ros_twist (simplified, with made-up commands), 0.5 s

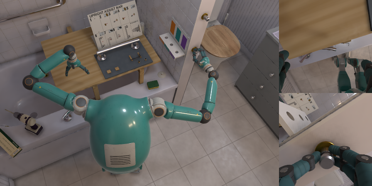R 521 -568 1016, 93 37 2, 16 -45 88, 13, tips 0 -16 145, 12 14 146, -12 15 147. L 398 292 973, 0 0 -100, 1 -100 0, 126, tips 0 75 145, 12 -74 147, -12 -74 147. Base. Camera -623 -63 2329, 52 -5 -85, -6 -100 2

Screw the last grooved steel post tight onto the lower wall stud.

right_twist: {linear: {x: 0.000, y: 0.000, z: 0.000}, angular: {x: 0.00, y: 0.00, z: 0.00}}
right_gripper: {position: 0.025}
right_thumb: {thumb_x: 0.000, thumb_y: -0.048, thumb_z: 0.018}
right_index: {index_x: 0.000, index_y: 0.037, index_z: 0.011}
right_middle: {middle_x: 0.000, middle_y: 0.045, middle_z: 0.014}
left_twist: {linear: {x: 0.000, y: 0.000, z: 0.000}, angular: {x: 0.00, y: 0.00, z: 0.00}}
left_gripper: {position: 0.126}
left_thumb: {thumb_x: 0.000, thumb_y: 0.000, thumb_z: 0.000}
left_index: {index_x: 0.000, index_y: 0.000, index_z: 0.000}
left_middle: {middle_x: 0.000, middle_y: 0.000, middle_z: 0.000}
cmd_vel: {linear: {x: 0.000, y: 0.000}, angular: {z: 0.000}}
